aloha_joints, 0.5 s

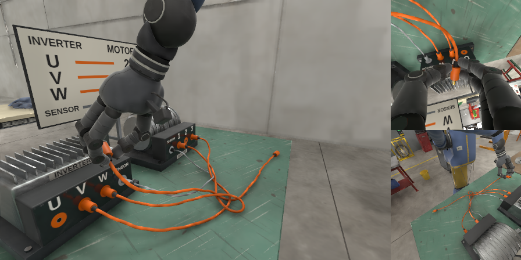R joints 118 13 -108 115 -58 -9 99, 728 167 232, 45 27 -86, -12 96 24, 12, tips 0 -19 176, 15 13 178, -15 18 178. Torso joints 620. Base. Camera 360 299 389, 67 -68 -30, -71 -70 1
[2.067, 0.233, -1.880, 2.001, -1.020, -0.158, 1.720, 0.08, 0.000, -0.019, 0.176, 0.015, 0.013, 0.178, -0.015, 0.018, 0.178, 0.620, 0.000, 0.000, 0.000]

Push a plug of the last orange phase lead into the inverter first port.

[1.944, -0.013, -1.938, 1.594, -1.107, 0.231, 1.355, 0.00, 0.000, 0.009, 0.161, 0.015, -0.009, 0.167, -0.015, -0.007, 0.167, 0.619, 0.000, 0.000, 0.000]
